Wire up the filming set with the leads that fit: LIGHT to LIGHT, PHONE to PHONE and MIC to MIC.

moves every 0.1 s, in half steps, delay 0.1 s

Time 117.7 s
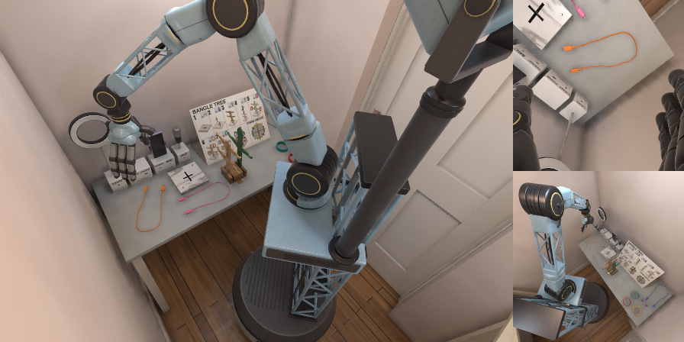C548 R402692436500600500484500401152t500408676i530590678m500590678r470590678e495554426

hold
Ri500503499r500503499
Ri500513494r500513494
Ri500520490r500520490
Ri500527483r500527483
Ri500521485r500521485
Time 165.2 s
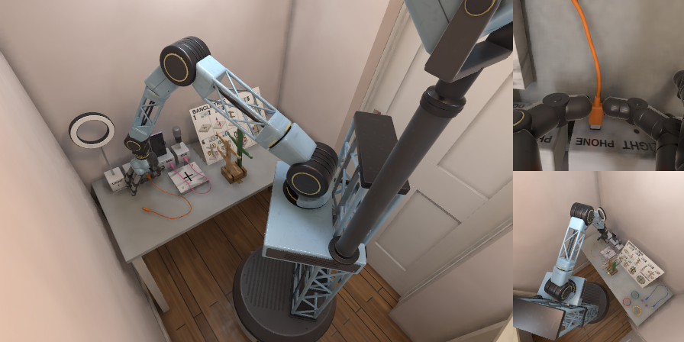C548 R392765469495600506423500436011t500481657i530595676m500514659r470594676e458600447

R496500506500498500500
R494498506500494500500
R493498508500492500500
R491498509500492502500
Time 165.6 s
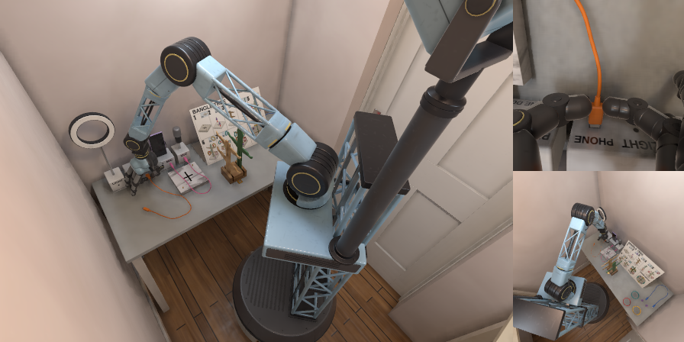C548 R391765470495600506425500434011t500481657i530595676m500514659r470594676e458600448

R489498509500492502500
R489498511500492500500
R487498511500494500500
R485498511
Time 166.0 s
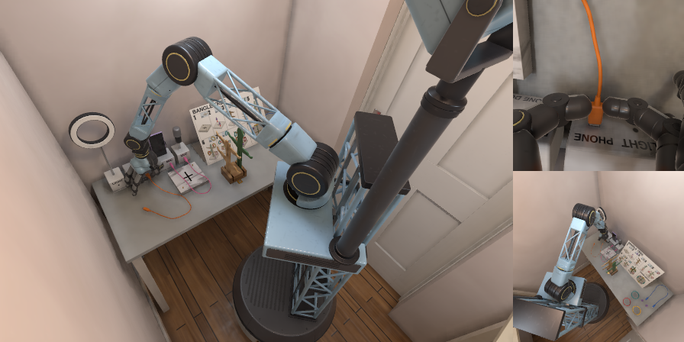C548 R391765470494600506429500430011t500480657i530595676m500514659r470594676e459601449

R485498513
hold
hold
R492498505t500509496m500484492
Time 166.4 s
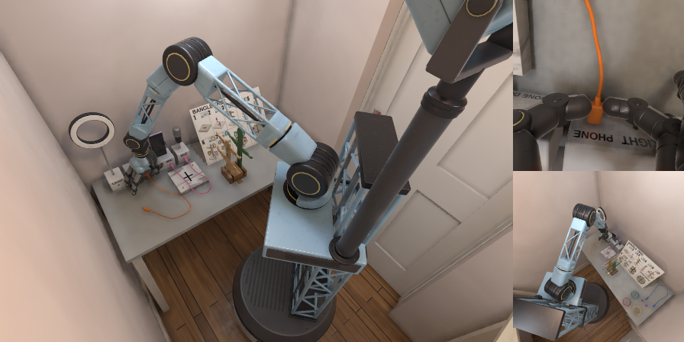C548 R390765471494600506429500429011t500480657i530595676m500514659r470594676e459601450

R494498504t500503499m500494498
R496498502t500499500m500499500
R500498498m500501500
R509494487t500499499
R518484475m500501499
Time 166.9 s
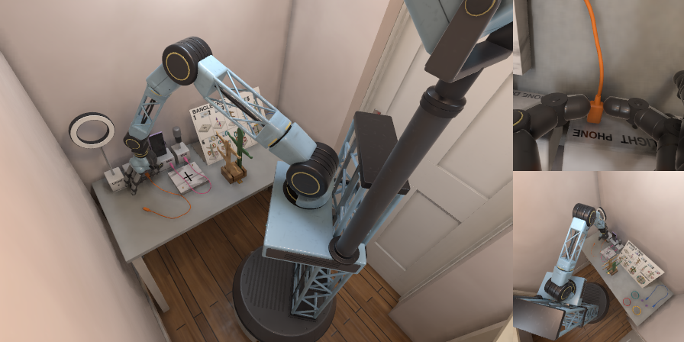C548 R390764471494600506429500429014t500479657i530595676m500516660r470594676e459601450

R526460472t500497500i500504498m500503500r500504498
R528444476t500495501i500515492m500507500r500516492
R521454479500496500500t500497501i500517491r500520489
R512478475500494498500t500498501i500516490r500516490
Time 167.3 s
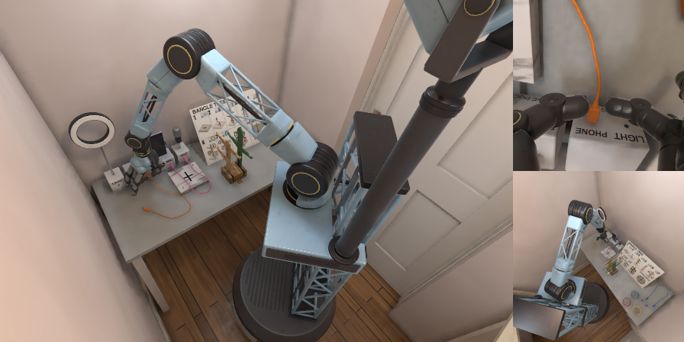C548 R395757466493600506430500429019t500477657i530600674m500519660r470600673e463592446

R504496462498488498500i500513490r500515489
R503506448498482498500i500510492r500510493
R506510434498476498500i500509493r500507495
R505514420498472498500r500503497
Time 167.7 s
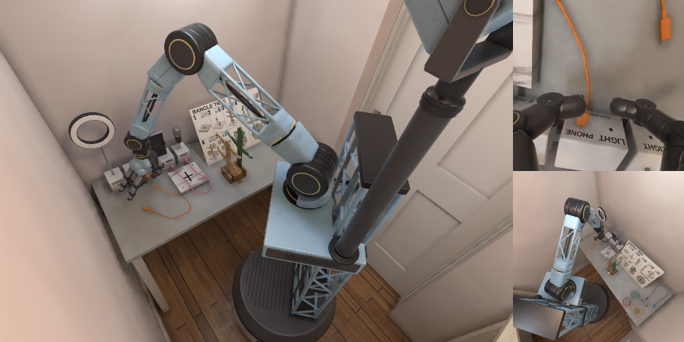C548 R396754458494600505436500423025t500475658i530619662m500523660r470621660e464589443

R504514414498470498500r500502498
R506514414498470496500i500501499
R505512428498474496500
R504510442498480498500
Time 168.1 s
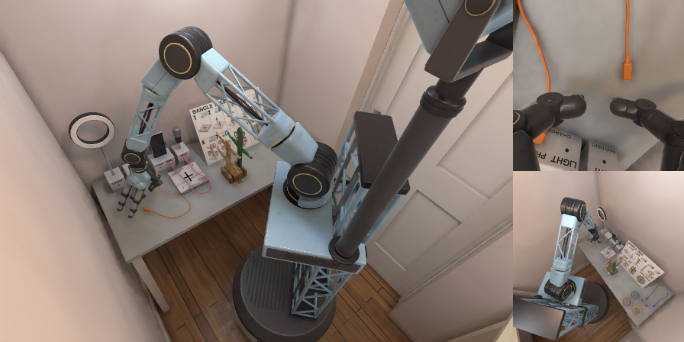C548 R397757440495600502455500411025t500475658i530624658m500523660r470624657e461589437

R505506460498486500500
R504504474498490500500
R501502488
hold
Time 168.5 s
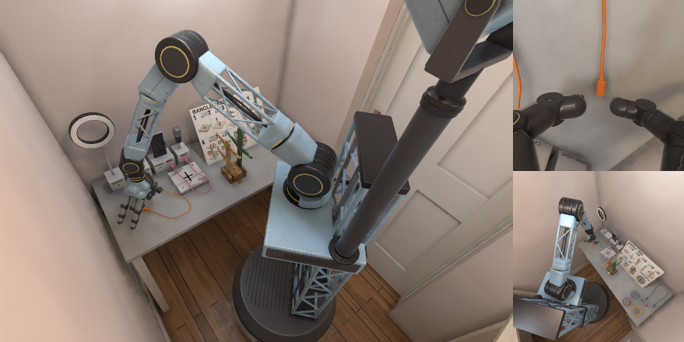C548 R398759430496600501466499406025t500475658i530625657m500523660r470625657e460589434

hold
hold
R500514498
R502530496
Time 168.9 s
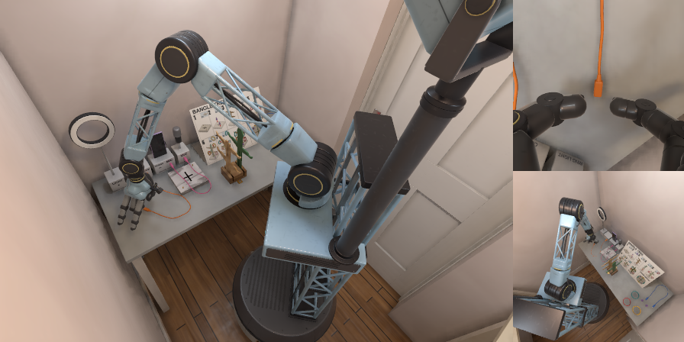C548 R398759430496600501466499406025t500475658i530625657m500523660r470625657e459590434

R504548496500500498500
R504554496
R502546498
R500530500
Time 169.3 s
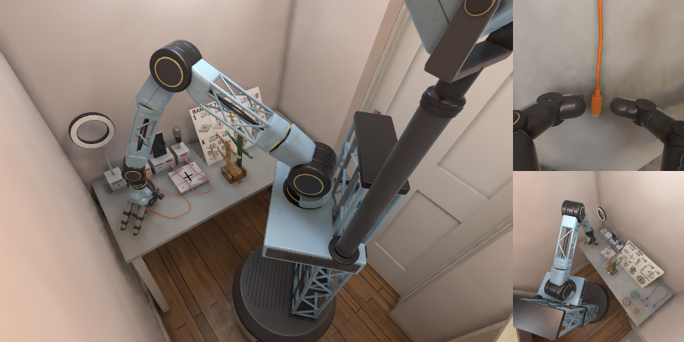C548 R399770429497600500466499406025t500475658i530625657m500523660r470625657e455596433

R500516500
R502510500
hold
R500502498498498500500
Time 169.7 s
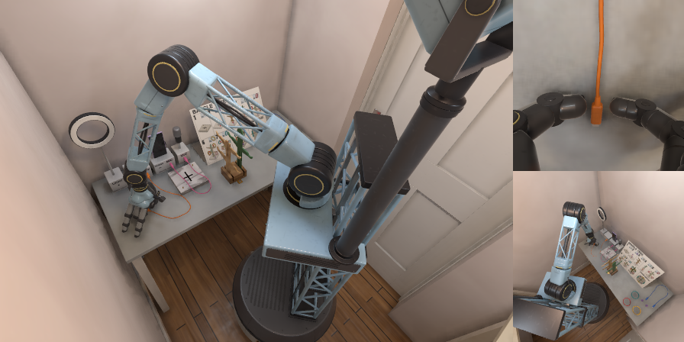C548 R399773429497600501466499406025t500475657i530625657m500523660r470625657e453600433

Rm500500501
hold
Rt500501501m500499501
Rt500505500m500496500
Rm500495500
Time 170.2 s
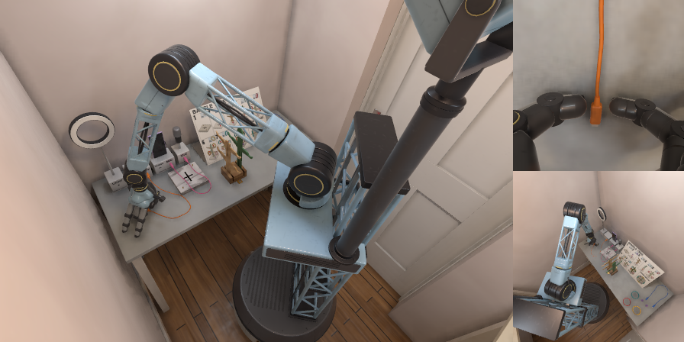C548 R399773429497600500467499406024t500475657i530625657m500522660r470625657e453600434

R500502500m500495500
Rt500503500m500495500
Rt500503501m500495501
Rm500495500
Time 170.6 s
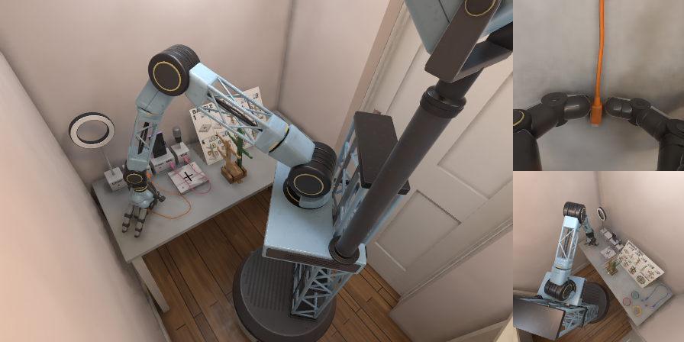C548 R399773429497600500467499406014t500479657i530625657m500517660r470625657e453600434

Rt500503500m500499500
Rt500503498i500497502m500493496r500497503
Rt500508495i500494505m500486491r500493506
Rt500511493i500493506m500480487r500493506
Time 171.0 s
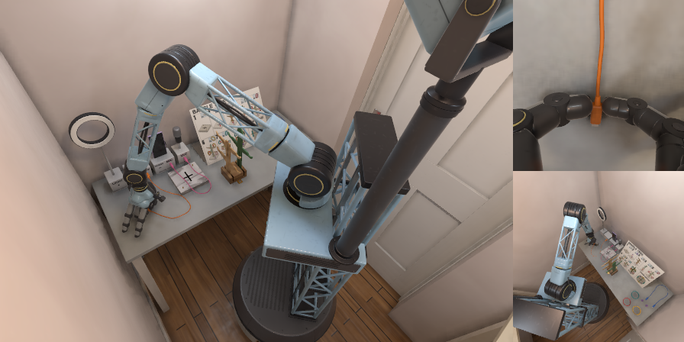C548 R399773429497600500467499406009t500481657i530623659m500513659r470624658e453600434

Ri500492506m500481489r500492506
Rt500512494i500492506m500480489r500492506
Ri500492506r500492506
Ri500492506r500492505
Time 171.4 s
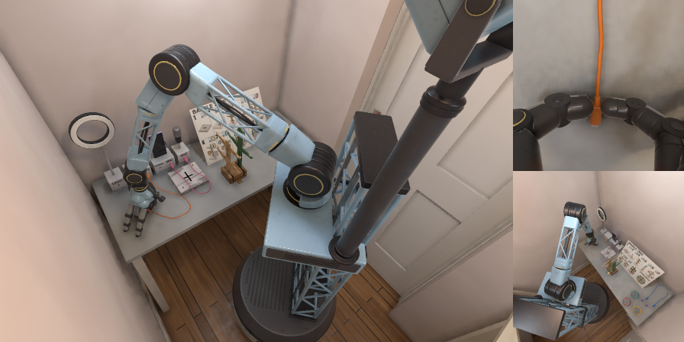C548 R399773428496600499467498406007t500482657i530617663m500512659r470615664e453600435

Ri500492506r500492505
Ri500492505r500492505
R502502504i500492505r500492505
R503494508504502498500
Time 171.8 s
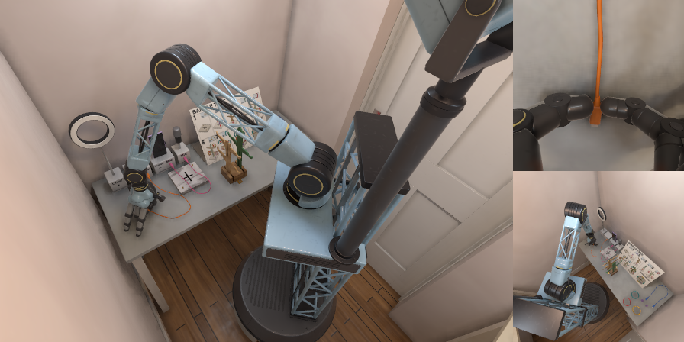C548 R399773428496600498467497406007t500482657i530615665m500512659r470612667e454600436

R505482514504504498500i500492505r500492505
R507466522504508498500i500492505r500492505
R508450531504510500500i500492505r500492505
R511434543504514500500i500492505r500493504
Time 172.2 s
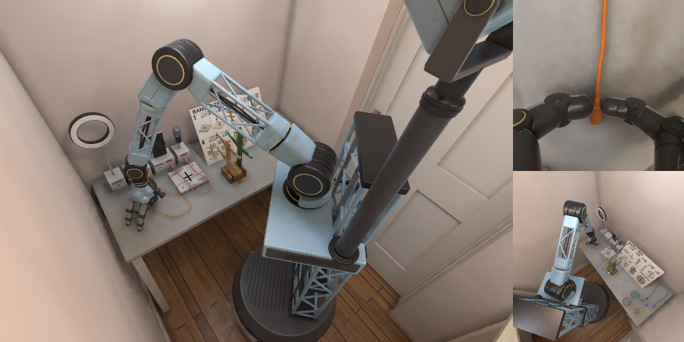C548 R400767432496600500463498407007t500482657i530605671m500512659r470603673e456596436

R515430553504518500500i500492504
R516438563502520500500
R517454571502522498500
R521476582504526498500i500498501
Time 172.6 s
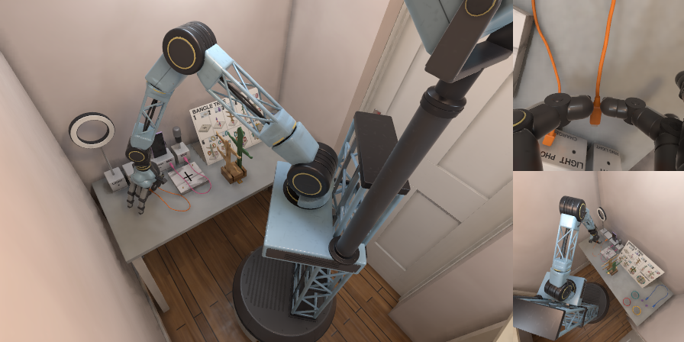C548 R403753444496600503451500413007t500482657i530596676m500512659r470597676e464585438

R520496587504528498500
R520516589504528498500
R519528585504528498500
R513536575504522500500
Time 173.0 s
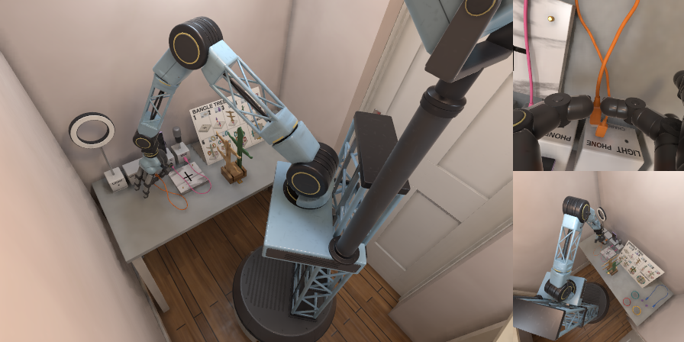C548 R407753461498600505436503423007t500482657i530595676m500512659r470597676e468585444

R506540561502516500500
R501534546502512500500
R496526532502506500500
R495516518
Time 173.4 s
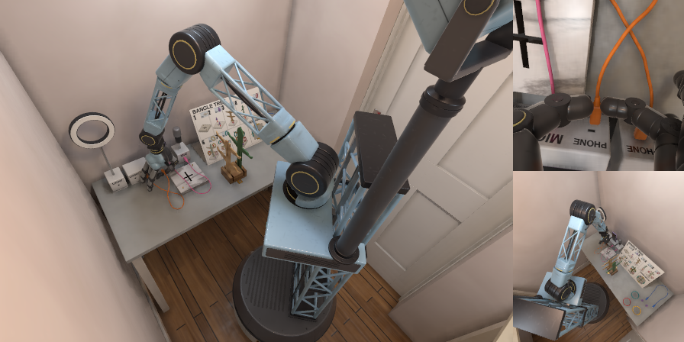C548 R409761475499600507426504433007t500482657i530595676m500512659r470597676e465592450

R497510508
R498504504
hold
hold
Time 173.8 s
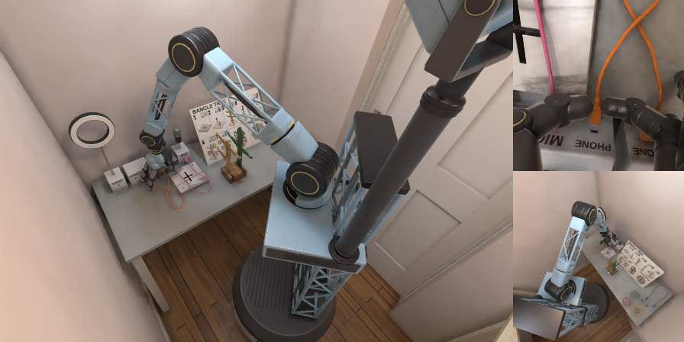C548 R408764477499600508425504434007t500482657i530595676m500512659r470597676e464594452

hold
R498500500
R496502502500500502500
R496502506
R496502506
R496504506500500502500
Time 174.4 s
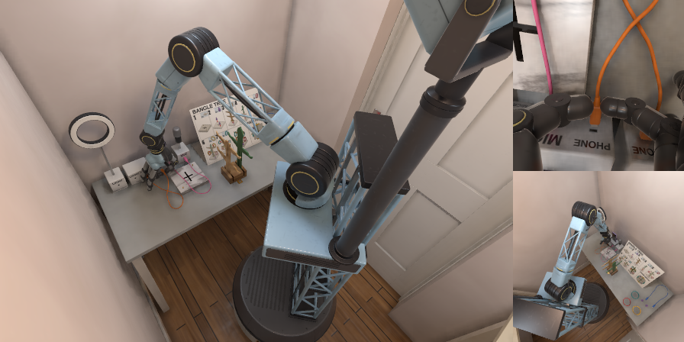C548 R407764478498600508425504434007t500482657i530595676m500512659r470597676e464595452

R496504506
R496502506
R496500506
R496500506
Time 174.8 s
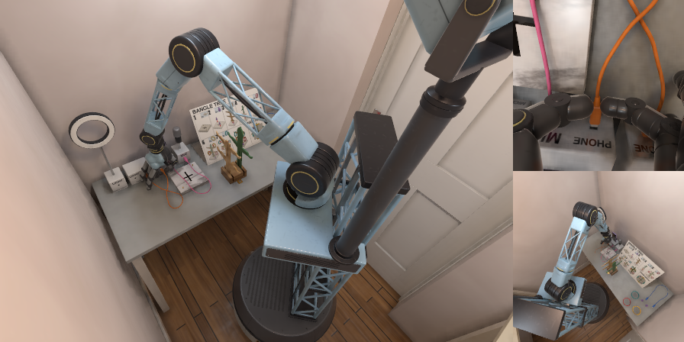C548 R406764479497600508425503433007t500482657i530595676m500512659r470597676e464596453

R496500506
R495500508500498502500
R495500508500496502500
R495500510500494500500
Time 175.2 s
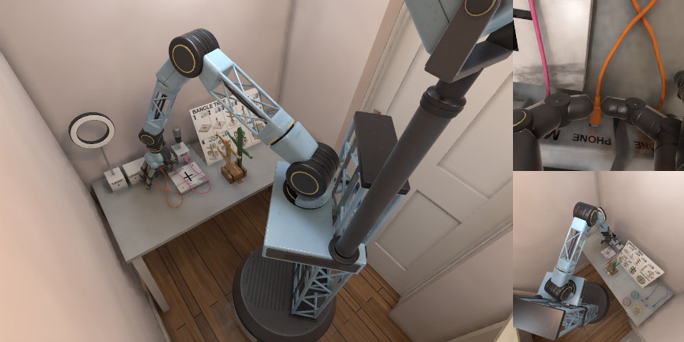C548 R405764480497600508425503433007t500482657i530595676m500512659r470597676e464596454

R491500509500494500500
R489500511500494502500
R487500513500494502500
R487500515
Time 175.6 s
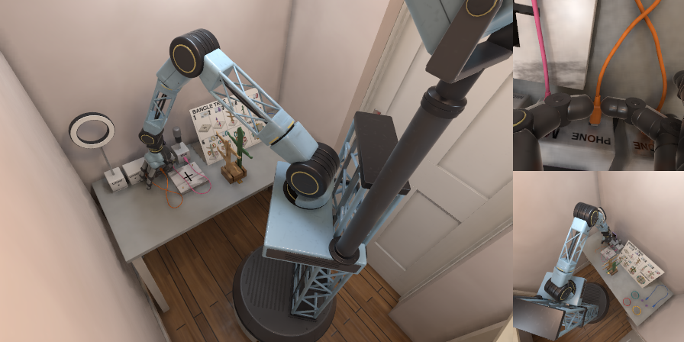C548 R405764480497600508428503431007t500483657i530595676m500512659r470597676e464597454

R485500517
R483500517500498502500
R500502500500500500500
R505502492
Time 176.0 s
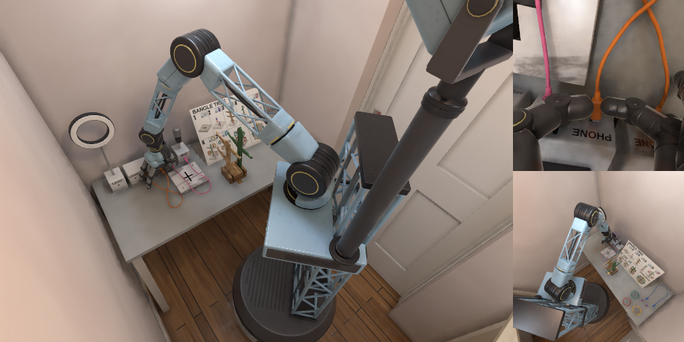C548 R404764481496600508429503430006t500483656i530595676m500512660r470597676e464597455

hold
hold
hold
R500500498
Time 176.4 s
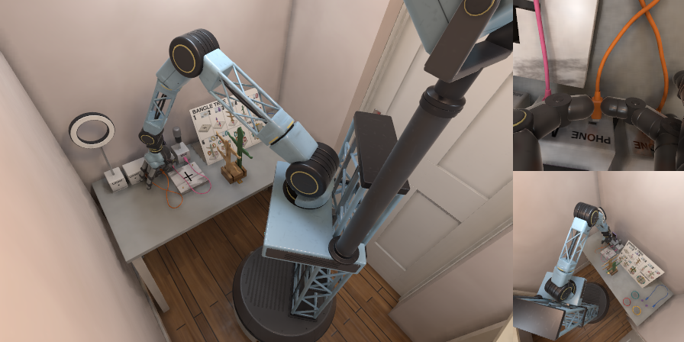C548 R405765481497600508429504430006t500483657i530595676m500512660r470597676e464597454

R500500498500498502500
hold
R498498500
R496500502504498504500
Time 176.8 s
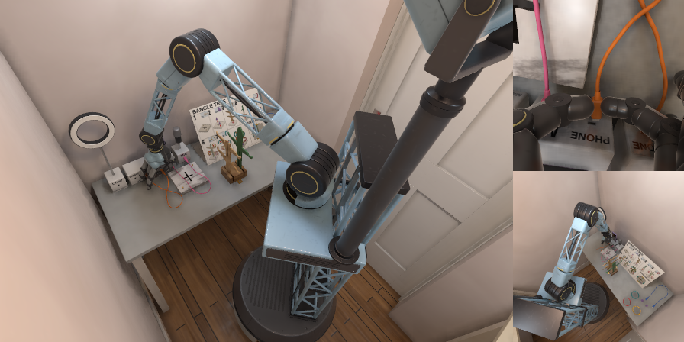C548 R405765480496600508429503429006t500483657i530595676m500512660r470597676e464596454

R496500504507496508500
R496498504507494508500
R496498506504494504500
R492498507
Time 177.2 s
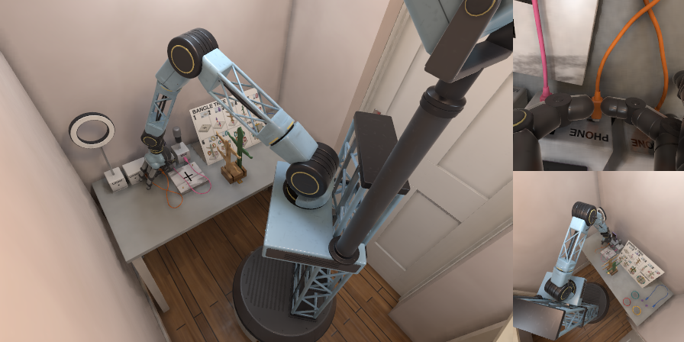C548 R404765481492599511431503428006t500483657i530595676m500512660r470597676e463595451

R491498509
R489498511
R487500513
hold
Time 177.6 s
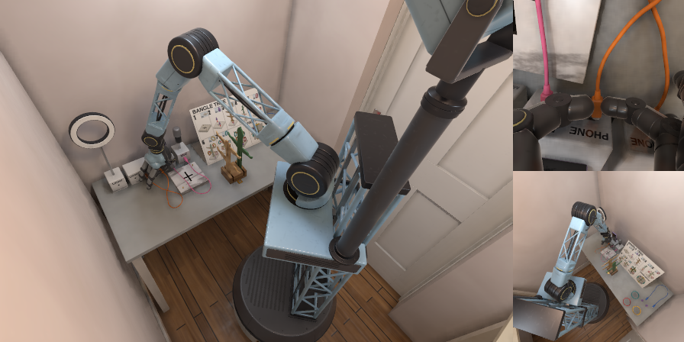C548 R404764481491599512432503426006t500483657i530595676m500512660r470597676e464595452

hold
hold
hold
R491500509500498500500
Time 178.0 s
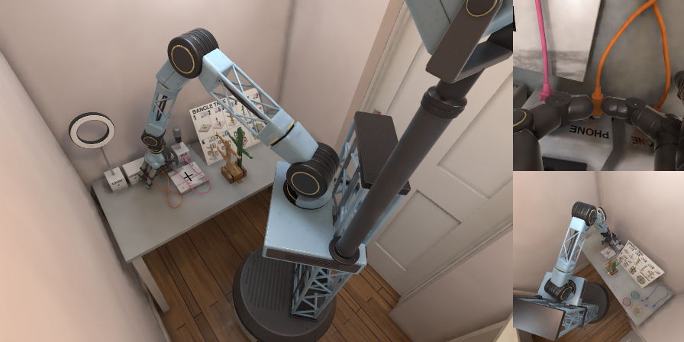C548 R403764482491599512432503426006t500483656i530595676m500512660r470597676e464596452

hold
hold
hold
hold
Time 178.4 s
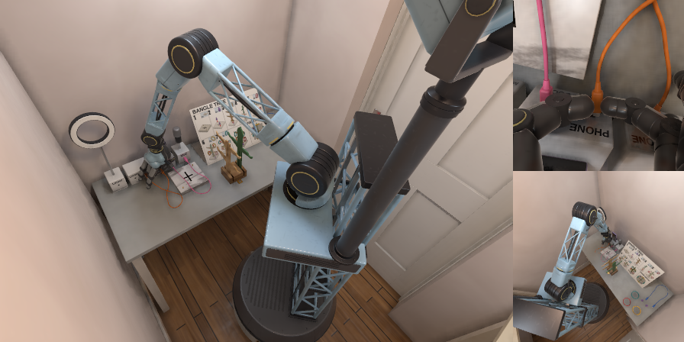C548 R403764482491599512433503426006t500483657i530595676m500512660r470597676e464596452

R498500502
R500498496
R509492487
R516486477
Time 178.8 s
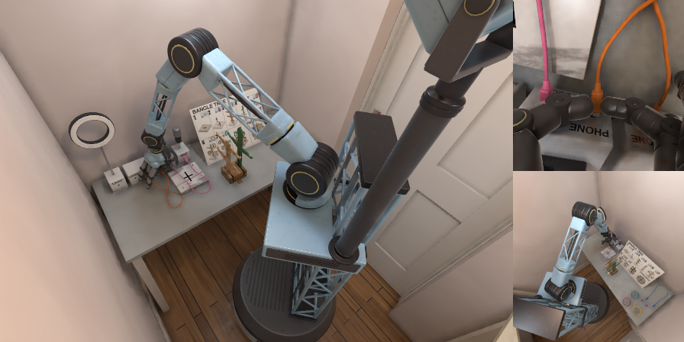C548 R403764482491599512433503426006t500483657i530595676m500512660r470597676e464595452

R520474467496500500500
R517466459494500498500
R508462444494498496500
R495466430494494496500
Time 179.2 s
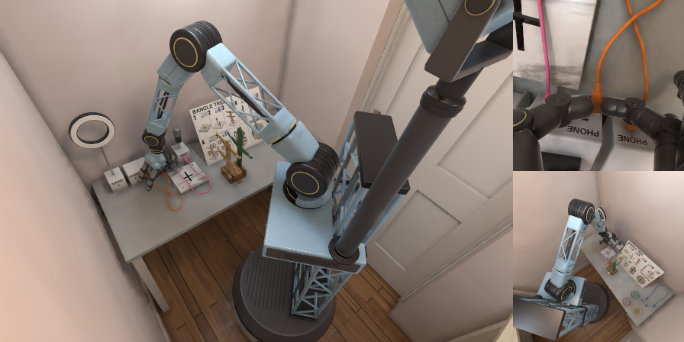C548 R406758474491599510433501426006t500483657i530595676m500512660r470597676e466589449

R481480415494492496500
R472494410494492496500
R464516409494490496500
R463532413496490496500
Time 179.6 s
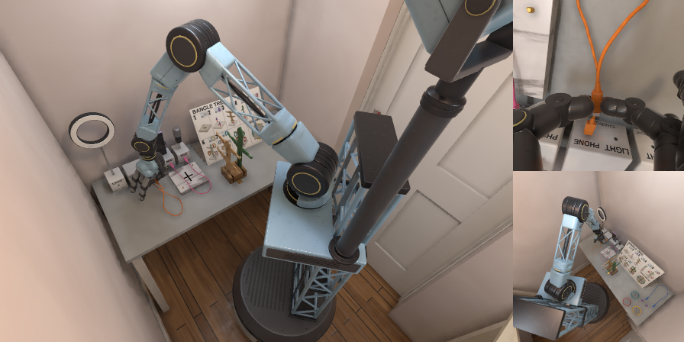C548 R402755455494600506438500422006t500483657i530595676m500512660r470597676e466586442

R467546428498492498500
R472554442498494500500
R480550463498494500500
R489542479
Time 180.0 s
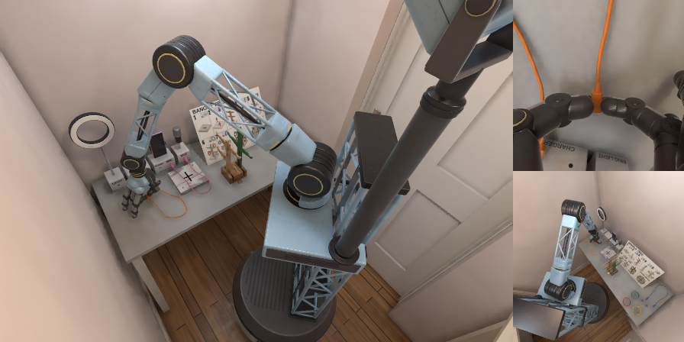C548 R395765441495600504442500418006t500483657i530595676m500512660r470597676e457594435

R497528490
R498516498
R502518502502500500500
R502518500t500509495m500485491
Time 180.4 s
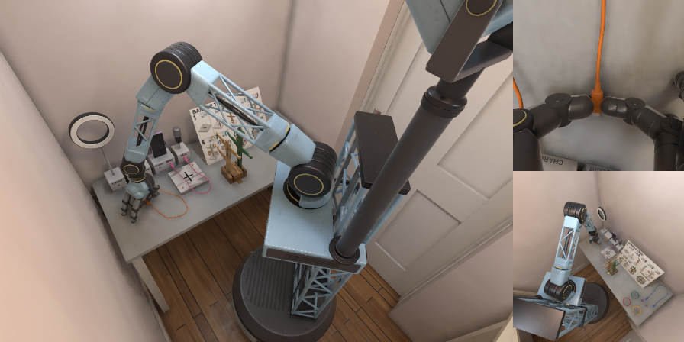C548 R394770439494600502443498418006t500483657i530597675m500512660r470597676e454599436

R500518498t500503498i500498501m500495497
Rt500499500i500498501m500501500
hold
R500510496t500499500
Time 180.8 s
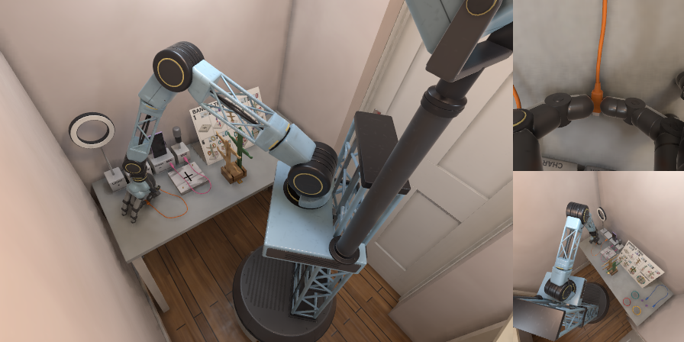C548 R394770439493600500444496417006t500482657i530598675m500512660r470597676e455600439

R506504494t500498500m500502500
R513496491506500494500t500496500m500503500
R517490487504498494500t500494500i500505497m500508500r500509495
R515486491i500519489r500516491
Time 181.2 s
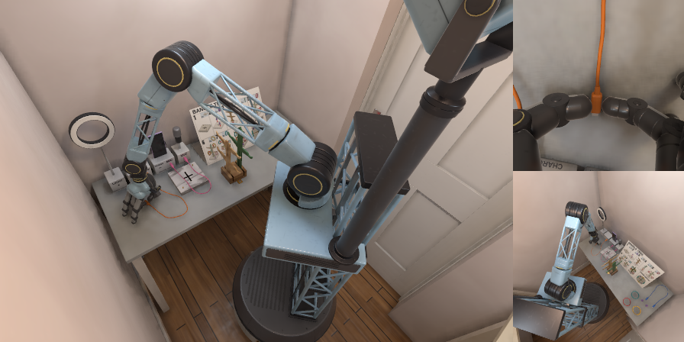C548 R395770438494600500444497417010t500481657i530598675m500514660r470597676e455599438

R508488495t500498501i500522486r500516490
R502494498502500498500i500518488r500513491
Ri500510492r500510492
Rr500510492
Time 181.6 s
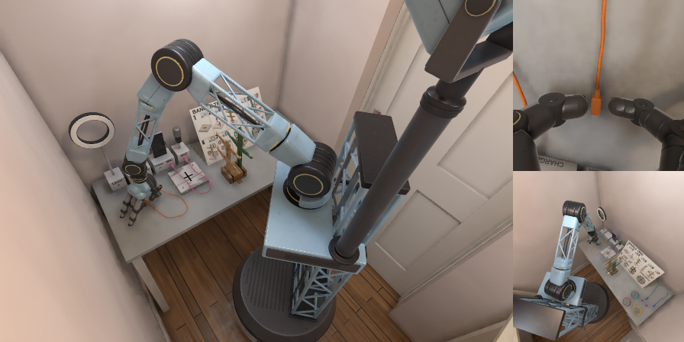C548 R397768437496600501444499417021t500477658i530621661m500521660r470616665e455596435

R500500500i500503497r500507494
R498504502500498500500
R498508504498496498500
R498514504498494498500r500503498
